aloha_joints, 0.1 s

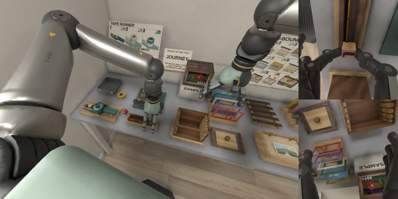R joints 121 20 -108 90 -84 29 67, 550 -104 258, 0 0 -100, 0 100 0, 126, tips 0 -75 145, 23 74 147, 0 74 147, -23 74 147. L joints 111 34 -121 118 -65 7 0, 454 161 74, -2 -1 -100, 99 16 -2, 16, tips 0 18 144, 23 -78 145, 0 -16 146, -23 -78 145. Torso joints 691. Base. Camera 128 33 615, 61 27 -75, 41 -91 0
[1.929, 0.589, -2.105, 2.055, -1.141, 0.128, -0.003, 0.13, 0.000, 0.018, 0.144, 0.023, -0.078, 0.145, 0.000, -0.016, 0.146, -0.023, -0.078, 0.145, 2.120, 0.356, -1.886, 1.576, -1.463, 0.508, 1.166, 1.00, 0.000, -0.075, 0.145, 0.023, 0.074, 0.147, 0.000, 0.074, 0.147, -0.023, 0.074, 0.147, 0.691, 0.000, 0.000, 0.000]

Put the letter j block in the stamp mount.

[1.907, 0.585, -2.112, 2.049, -1.131, 0.105, -0.005, 0.01, 0.000, -0.001, 0.136, 0.023, -0.078, 0.145, 0.000, 0.013, 0.131, -0.023, -0.078, 0.145, 2.120, 0.356, -1.886, 1.576, -1.463, 0.508, 1.166, 1.00, 0.000, -0.075, 0.145, 0.023, 0.074, 0.147, 0.000, 0.074, 0.147, -0.023, 0.074, 0.147, 0.691, 0.000, 0.000, 0.000]
